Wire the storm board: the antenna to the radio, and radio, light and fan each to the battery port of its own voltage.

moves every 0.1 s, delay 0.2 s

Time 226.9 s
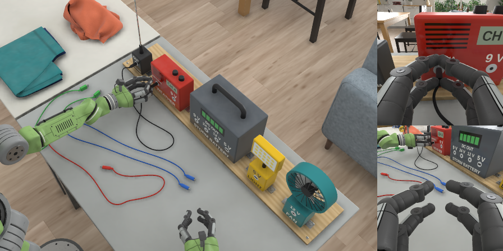C555 R503796380483527595598499517015t518485646i518516647m482515647r482484647e441757327 L461809518579512560560501420000t518503647i518494649m482492647r482507646e362774429

L502498501
L501498500
L500498499
hold
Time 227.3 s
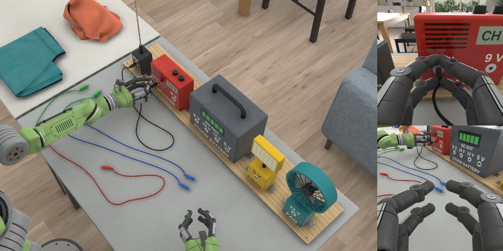C555 R504796381483527595598500517015t518485646i518516647m482515647r482484647e441757327 L461809518580511559560501420000t518503647i518494649m482492647r482507646e361774428

hold
L500499500
hold
hold
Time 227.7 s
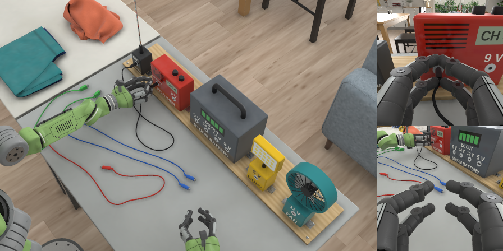C555 R504796381483527595598500517015t518485646i518516647m482515647r482484647e441757327 L460809518580511559560501420000t518503647i518494649m482492648r482507646e361775428

hold
hold
hold
hold
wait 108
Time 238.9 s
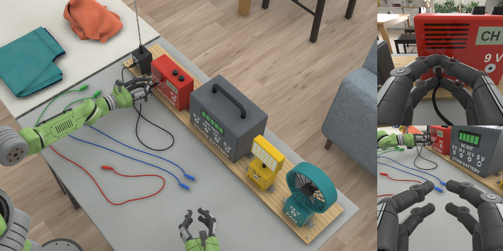C555 R504796381483527595598500517015t518485646i518516647m482515647r482484647e441757327 L460809518580511559559501420000t518503647i518494649m482491648r482507646e361775428

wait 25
Lt500473482i500542469m500540472r500462474
Lt500489491i500522485m500522487r500480488
Lt500507498i500499496m500500497r500501498
L499499500t500512500i500490498m500493499r500508500
Li500490500m500493499r500510501
Lt500506501m500494500
Lm500498500r500503501
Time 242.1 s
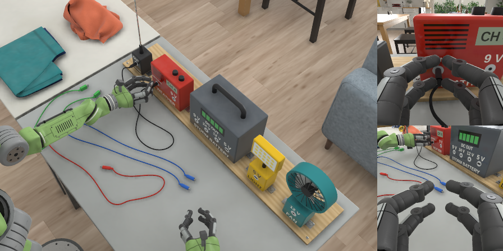C555 R504796381483527595598500517015t518485646i518516647m482515647r482484647e441757327 L461809518580510559559501420010t518514647i518488646m482486646r482513646e361775428

hold
Lm500501500r500499500
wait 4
L499498499
hold
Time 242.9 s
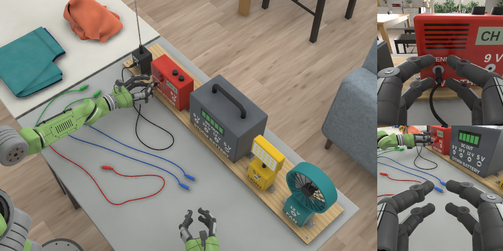C555 R504796381483527595598500517015t518485646i518516647m482515647r482484647e441757327 L460809518580510559559501420015t518515647i518485647m482484646r482516647e361775428

hold
R497499501 L497498499
R487498506500498500500 L488495492
R474498513500495500500 L480489484
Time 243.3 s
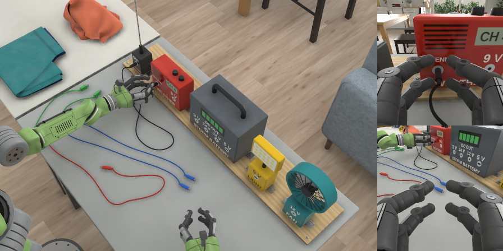C555 R504796381483527595598500517015t518485646i518516647m482515647r482484647e440757327 L460809517580511559559501420015t518515647i518485647m482484646r482516647e360775428

R462497520500491500500 L478475482
R455497524500487500500 L480460486
R453497525500485500500 L486451494500501500500
R454498526500484500500 L490448503500502500500
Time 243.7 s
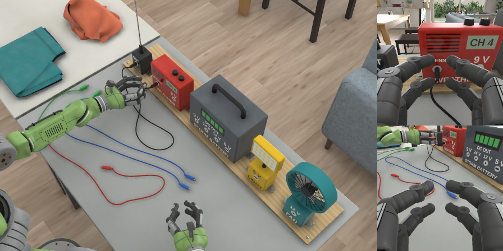C555 R489796389472527592596500529015t518485646i518516647m482515647r482484647e432757331 L452799511580511559559501420015t518515647i518485647m482484646r482516647e352768420

R454498527501484500500 L483452513499507502500
R453498527501484500500 L470463520498512504500
R452498527500484500500 L457479523497514505500
R452498526500484500500 L449493522497515505500
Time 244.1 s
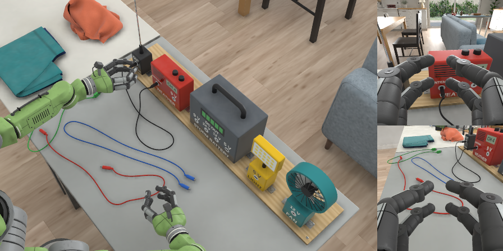C555 R468795400451527583586500550015t518485646i518516647m482515647r482484647e426756335 L444779515585514551551502414015t518516647i518485647m482484646r482516647e349751421

R452497526501484500500 L447501520498515504500
R453497527501484500500 L448505518498514505500
R453498527500484500500 L450505517497513505500
R453498526500485501500 L455502517498512504500
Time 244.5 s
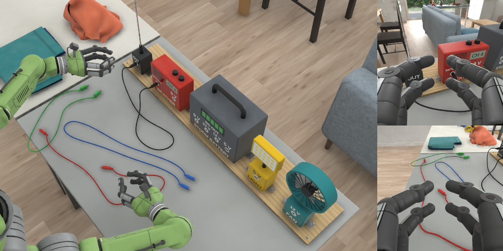C555 R447794411433528569572499569015t518485646i518516647m482515647r482484647e421755338 L422779523592522531532501405015t518516647i518484647m482484646r482516647e346750430

R453498526500485501500 L466498514499509503500
R453498526501485500500 L478496510499505502500
R455498525501486500500 L490497505
R459498522500488500500 L497498501
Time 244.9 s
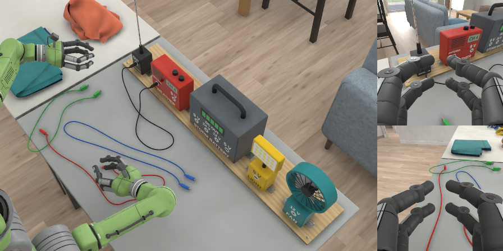C555 R426793423419528552554500584015t518485646i518516647m482515647r482484647e419755343 L407780529594528518519500402015t518516647i518484647m482484646r482516647e342748441

R469498516500492500500
R479498511
R489499505
L500498498
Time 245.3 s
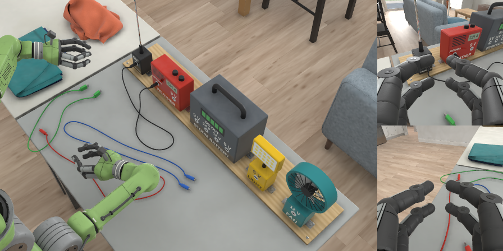C555 R412793430414528542543500590015t518485646i518516647m482515647r482484647e417756347 L406780529594528518519500402015t518516647i518484647m482484646r482516647e342748442

hold
hold
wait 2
R501500498 L501499498
hold
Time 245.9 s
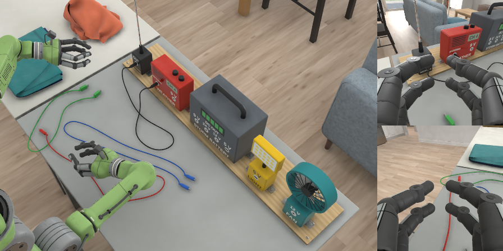C555 R411793430414528542544500590015t518485646i518516647m482515647r482484647e417756347 L406780529594528518519500402015t518516647i518484647m482484646r482516647e342748442

R501499498
hold
hold
hold
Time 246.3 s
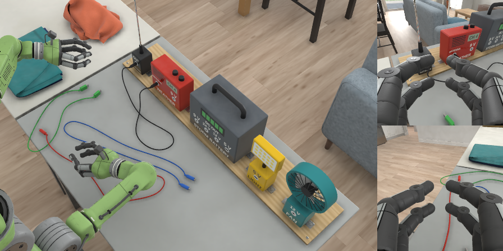C555 R411793430414528542544500590015t518485646i518516647m482515647r482484647e417756347 L407780529594528518519500402015t518516647i518484647m482484646r482516647e342748442

B502497503
B508489513
B517477527
B526466540
B532458548
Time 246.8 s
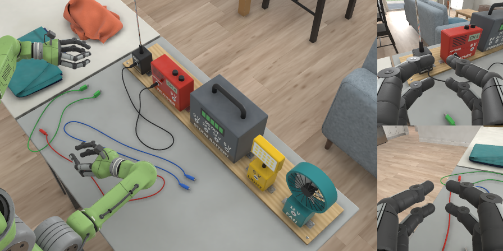C555 R412793431413528540541500591015t518485646i518516647m482515647r482484647e423756348 L405780529594527520521499402015t518516647i518484647m482484646r482516647e344748440

B535454552
B535454552
B532459548
B527466541
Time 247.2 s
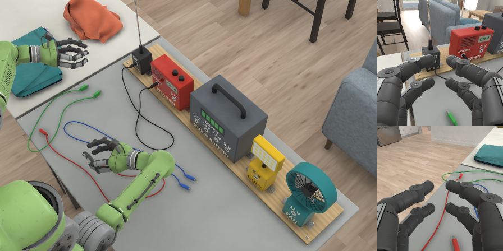C555 R425793434408527527528500596015t518485646i518516647m482515647r482484647e448756354 L403780530590528534535500406015t518516647i518484647m482484646r482516647e355748433

B519476529
B509487515
hold
hold
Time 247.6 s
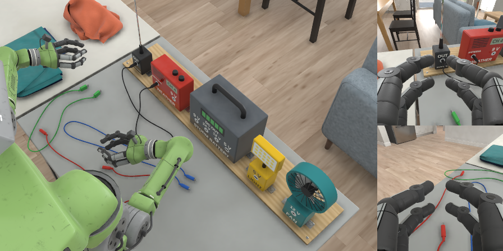C555 R433793438405527516517500599015t518485646i518516647m482515647r482484647e461756359 L401780531586528543545500411015t518516647i518484647m482484646r482516647e362748429

hold
hold
hold
hold
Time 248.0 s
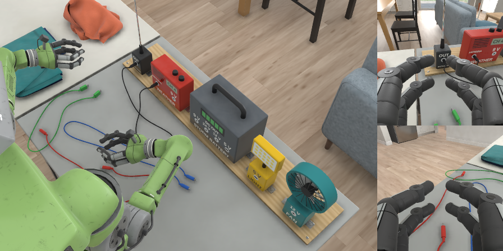C555 R431793437405528516517499599015t518485646i518516647m482515647r482484647e461756359 L399779531586527544546500411015t518516647i518484647m482484646r482516647e362748429

hold
hold
hold
hold
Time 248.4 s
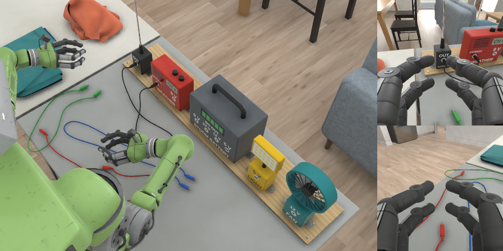C555 R432793438405528516517500599015t518485646i518516647m482515647r482484647e461756359 L400780531586528544545500411015t518516647i518484647m482484646r482516647e362748429

R501502499 L501502499
R501509499e500509501 L501509499e500509501
R500517499e500517501 L501517499e500517501
R500523499e500522501 L500523499e500522501
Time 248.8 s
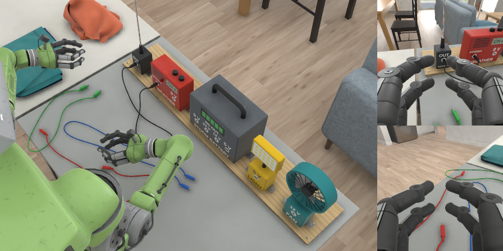C555 R432794438405528516517500599015t518485646i518516647m482515647r482484647e461758359 L400781531586528544545500411015t518516647i518484647m482484646r482516647e362749430

R500524499e501523501 L500523499e500522501
R500523499e500523500 L500521498e500523500
R500519499e500521500 L500518498e500522500
R500513498e500518499 L500513499e500519500
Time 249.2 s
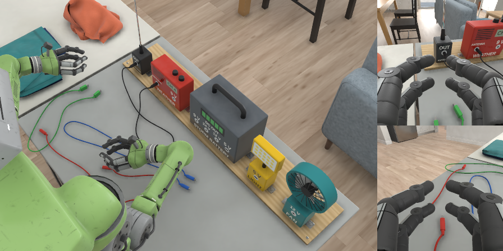C555 R432804438405528516517500599015t518485646i518516647m482515647r482484647e461768359 L400791531586528544545500411015t518516647i518484647m482484646r482516647e362759430

R500506498 L500505499
hold
hold
hold
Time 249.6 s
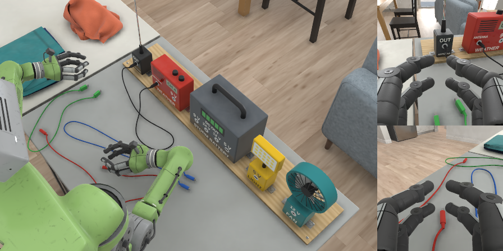C555 R432809438405528516517500599015t518485646i518516647m482515647r482484647e461772359 L400796531586528544545500411015t518516647i518484647m482484646r482516647e362764429

hold
R501511501
R501523502
R501528502
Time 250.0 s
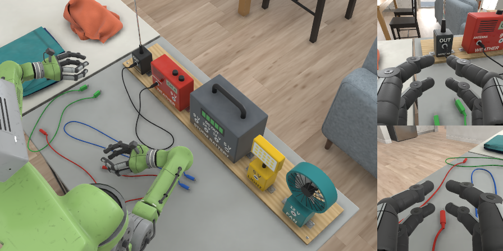C555 R432811438405528516517500599015t518485646i518516647m482515647r482484647e461773360 L400796531586528544545500411015t518516647i518484647m482484646r482516647e362764429

R500528500500501500500
R500521499
R500513499
R500506499
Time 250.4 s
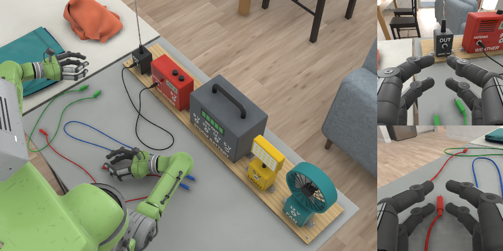C555 R432822439405527517517500599015t518485646i518516647m482515647r482484647e462777362 L400796531586528544546500411015t518516647i518484647m482484646r482516647e362764429

hold
Rm500501500
hold
Rt500502500i500497500m500497500r500503500
Rt500505500i500495500m500495500r500505500
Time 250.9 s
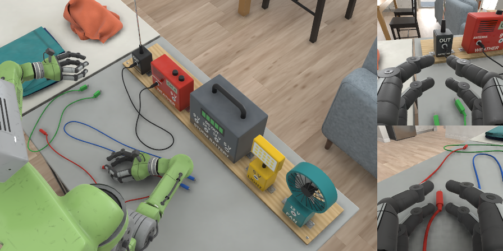C555 R432823439405527517518500598015t518485646i518516647m482515647r482484647e463777363 L400796531586528544545500411015t518516647i518484647m482484646r482516647e362764429

Ri500495500m500495500
Rt500505500i500495500m500494500r500506500
Rt500505500i500495500m500494500r500507499
Rt500505500i500494500m500494500r500507499
Rt500505500i500494500m500494499r500508499
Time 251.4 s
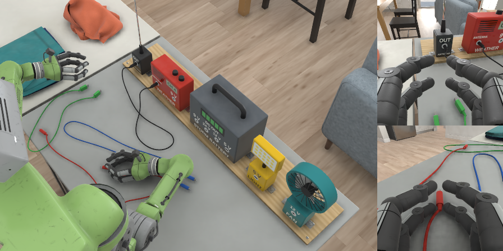C555 R432823439405527517518500598004t518490646i518510647m482511647r482486647e463777363 L400796531586528544545500411015t518516647i518484647m482484646r482516647e362764429

Rt500505500i500494500m500498499r500508499
Rt500506500i500493499r500503499
Rt500504498i500493497m500493497r500508497
Rt500512494i500482491m500481492r500519492
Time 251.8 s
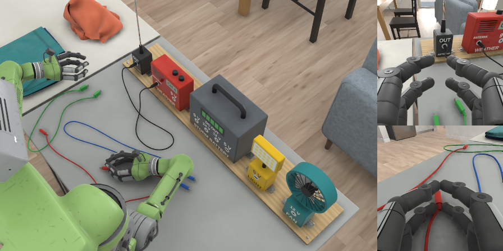C555 R432823439405527517518500598000t518494648i518507649m482509648r482488648e463777363 L400796531586528544545500411015t518516647i518484647m482484646r482516647e362764430

Rt500519488i500471482m500470484r500530484
Rt500524485i500464476m500465478r500537478
Rr500537478
Rm500465477
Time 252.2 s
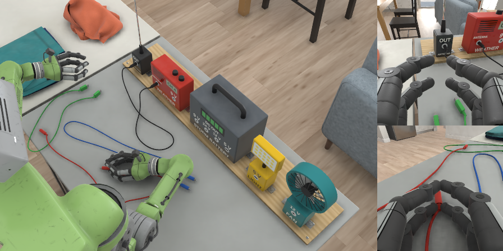C555 R432823439405527517518500598000t518496647i518506648m482507648r482489648e463777363 L400796531586528544545500411015t518516647i518484647m482484646r482516647e362764430

Rr500536478
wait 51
R501488500
R502473503500501500500
R506459507500503501500
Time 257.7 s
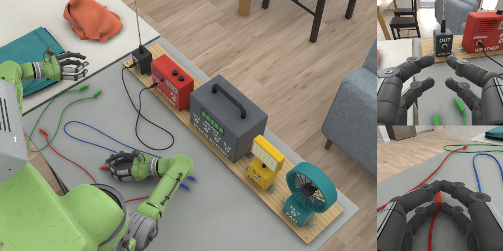C555 R432822439405527517517500598000t518496647i518506648m482507647r482490647e462777362 L400796531586528544545500411015t518516647i518484647m482484646r482516647e362764430

R510454510501504501500 L500499498
R507455516501505503500e501491501
R500461522501508505500e499500501
R494468527502512508500
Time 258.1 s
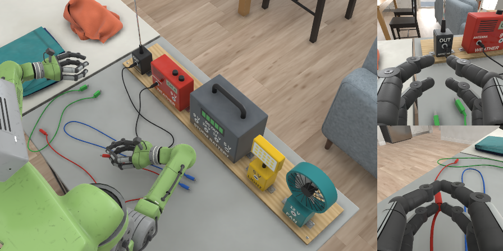C555 R435803444406526523524500597000t518496647i518506648m482507647r482490647e462772361 L400796531586528544545500411015t518516647i518484647m482484646r482516647e362764429

R492474529503515509500
R494478529503517509500
R496482528502517509500
R500484528502518508500
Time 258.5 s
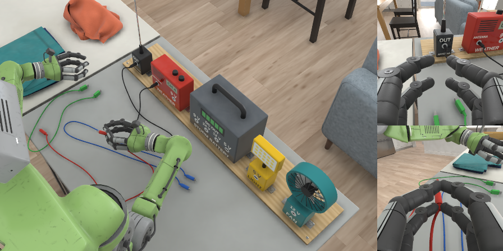C555 R433792456409516539540501592000t518496646i518506648m482507647r482490647e461773361 L400796531586528544546500411015t518516647i518484647m482484646r482516647e362765429

R503487527502519507500
R506488526503519506500
R508490525503519506500
R511491523502519505500
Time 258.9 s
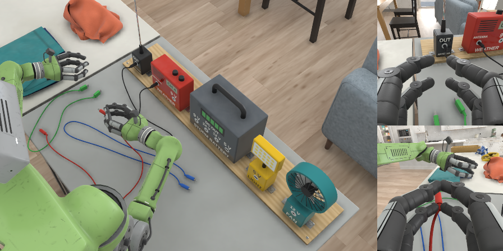C555 R433785469422505562562504578000t518496646i518506648m482507647r482490647e458774358 L400796531586528544545500411015t518516647i518484647m482484646r482516647e362765429

R513493521502519504500
R515495520502520503500
R516497518501520502500
R518498515500520502500
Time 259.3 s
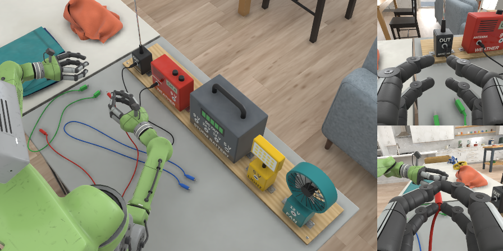C555 R439781482444497583583507556000t518496646i518506648m482507647r482490647e456776355 L400796531586528544545500411015t518516647i518484647m482484646r482516647e362765429

R520499512500520502500
R521502509500520501500
R521503507499520501500
R522505505498520501500
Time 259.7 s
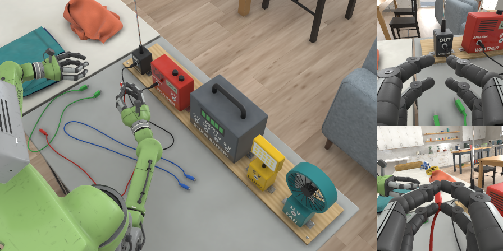C555 R448780488470496595595510530000t518496646i518506648m482507647r482490647e454776353 L400796531586528544545500411015t518516647i518484647m482484646r482516647e362765429

R522506502498520500500
R523507499498520500500
R523508497497519500500
R522508494496519500500e498493499
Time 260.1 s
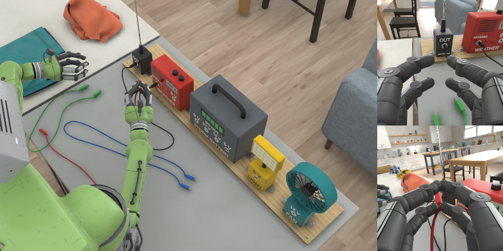C555 R458782490499498600599511502000t518496646i518506648m482507647r482490647e453776351 L400796531586528544545500411015t518516647i518484647m482484646r482516647e362765429

R521509491496519500500e498499498 Le500498501
R520512488495519500500
R519512486495519500500
R518512484495519501500
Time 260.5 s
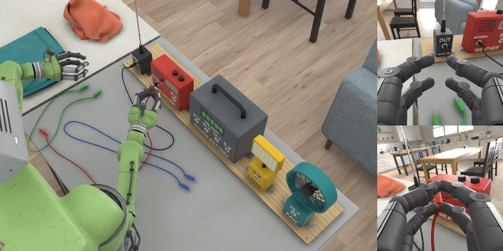C555 R469787487526504596596511474000t518496646i518506648m482507647r482490647e452774350 L400796531586528544545500411015t518516647i518484647m482484646r482516647e362764429

R517513482495519501500
R515515479493518501500
R513517477492518501500
R511520476492518501500
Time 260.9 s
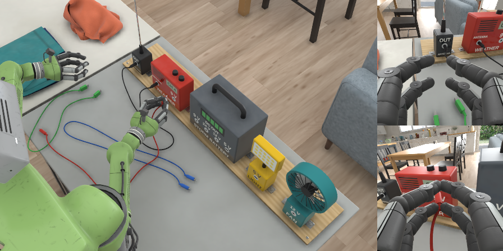C555 R477793480551513585585509448000t518496646i518506648m482507647r482490647e451773350 L400796531586528544545500411015t518516647i518484647m482484646r482516647e362764429

R511522476492517502500
R512523478492516502500
R513523481493514502500
R514520488495511502500
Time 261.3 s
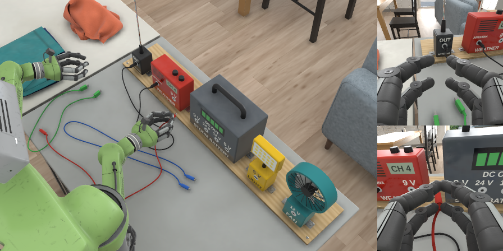C555 R482803469570523568569503428000t518496646i518506648m482507648r482490647e450773352 L400796531586528544546500411015t518516647i518484647m482484646r482516647e362764429

R513514494497507501500
R508507497
R503502498500501500500
hold
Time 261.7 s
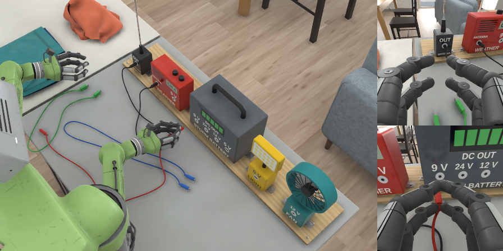C555 R487809466577528558561500420000t518496646i518506648m482507647r482490647e450774355 L400796531586528544546500411015t518516647i518484647m482484646r482516647e362764429

hold
hold
hold
hold
R500499499
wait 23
